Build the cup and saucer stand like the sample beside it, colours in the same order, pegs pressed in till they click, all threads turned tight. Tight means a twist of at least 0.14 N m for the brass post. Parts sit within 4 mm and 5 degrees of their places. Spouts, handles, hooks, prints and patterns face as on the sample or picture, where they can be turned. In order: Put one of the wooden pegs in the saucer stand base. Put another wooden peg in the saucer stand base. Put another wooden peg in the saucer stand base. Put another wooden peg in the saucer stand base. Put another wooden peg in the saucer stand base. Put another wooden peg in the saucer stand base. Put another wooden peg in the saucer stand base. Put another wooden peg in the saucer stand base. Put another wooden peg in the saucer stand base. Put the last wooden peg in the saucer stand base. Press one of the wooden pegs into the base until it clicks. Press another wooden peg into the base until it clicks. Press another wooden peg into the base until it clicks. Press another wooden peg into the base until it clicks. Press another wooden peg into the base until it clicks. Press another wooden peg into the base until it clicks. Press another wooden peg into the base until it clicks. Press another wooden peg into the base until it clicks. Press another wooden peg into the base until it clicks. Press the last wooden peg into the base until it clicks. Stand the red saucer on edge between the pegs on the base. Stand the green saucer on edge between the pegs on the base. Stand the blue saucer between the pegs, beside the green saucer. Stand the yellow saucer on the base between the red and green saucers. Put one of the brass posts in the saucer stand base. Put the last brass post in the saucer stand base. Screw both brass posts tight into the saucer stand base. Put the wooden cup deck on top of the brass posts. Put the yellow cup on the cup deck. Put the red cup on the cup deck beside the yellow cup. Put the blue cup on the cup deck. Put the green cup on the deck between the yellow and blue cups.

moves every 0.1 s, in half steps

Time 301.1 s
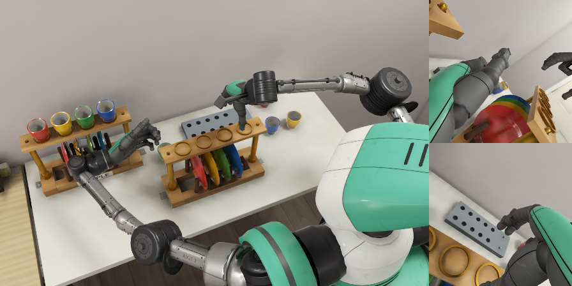C553 R520714435500600501460499592080t515499625i524594626m507594626r490540563l479539558e610684428 L463735421599500483483500401000t564405580i523420605m505416611r487422606l468431591e470730347

R583516566r500500502e587516524
R581518565r500500502e587520519
R584518565r500500502e589520513
R584518565e586518506
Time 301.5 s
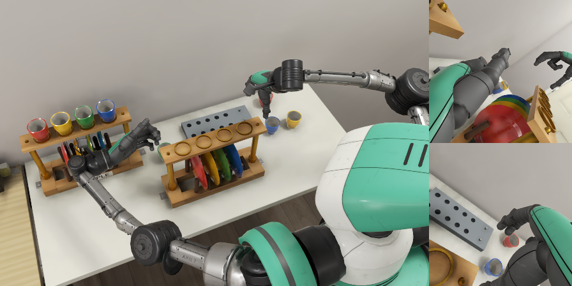C553 R537718449500600501460499592080t515499625i524594626m507594626r490540565l478539560e628688432 L463736420599500483483500401000t564405580i523420605m505416611r487422606l468431591e470731347

R583516566
R583516566
R584518565
R581522565
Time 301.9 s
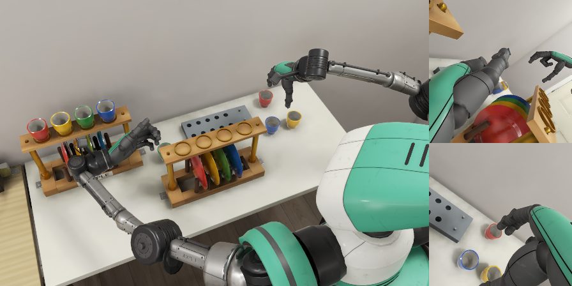C553 R554722463500600501460499592080t515499625i524594626m507594626r490540566l479539560e646692431 L463735420599500483483500401000t564405580i523420605m505416611r487422606l468431591e471730347

R578530563
R573548559499502502500
R567562551e557524481
R552578540e546524483
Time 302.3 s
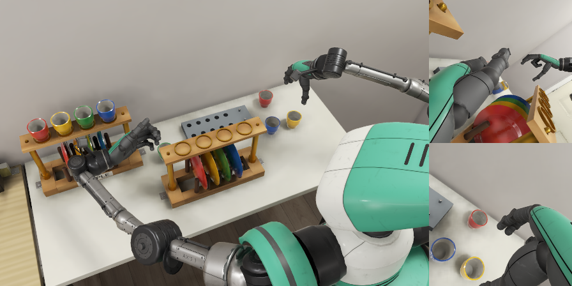C553 R567731473500600500461500592080t515499625i524594626m507594626r490540566l479539560e659698428 L463735420599500483483500401000t564405580i523420605m505416611r487422606l468431591e471730347

R537590531
R521600519
R511602509
R503592502500500500500
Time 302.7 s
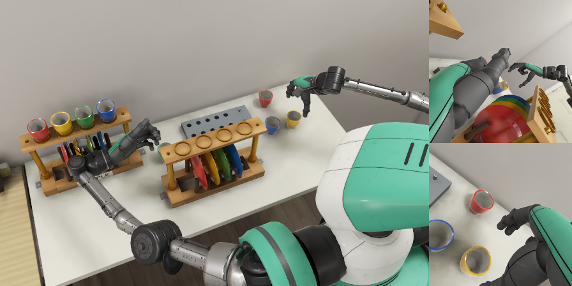C553 R573753478500600500461500592080t515499625i524594626m507594626r490540566l479539560e664705426 L463735420599500483483500401000t564405580i523420605m505416611r487422606l468431591e470730347

R502576501
R501544498
R500514497
hold
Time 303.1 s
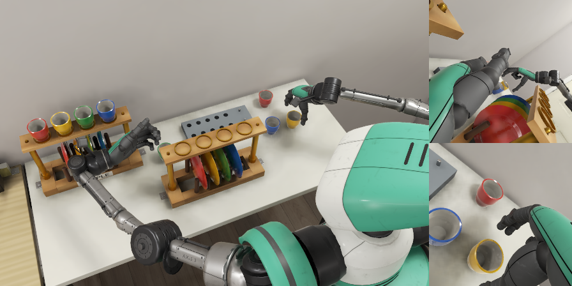C553 R573761478500600500461500592080t515499625i524594626m507594626r490540566l479539560e664709425 L463735420599500483483500401000t564405580i523420605m505416611r487422606l468431591e470730347

R498500499
R500502500t500502500i500499500m499498500
R500518500t500507500i500493500m499492500e496498502
R498534499t500511500i500490500m500489500
R498536499t500511500i500490500m500488500
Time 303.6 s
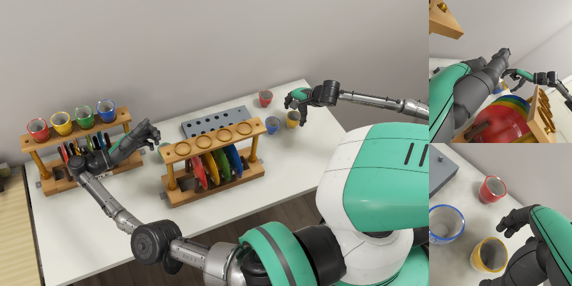C553 R573765478500600500461500592067t515505625i524588626m506587626r490540566l479539560e663709425 L463735420599500483483500401000t564405580i523420605m505416611r487422606l468431591e471730347

R500530500t500510500i500490500m500488500
R500516500t500509500i500489500m500488500
Rt500509500i500488500m500494500
Rt500504500i500494500
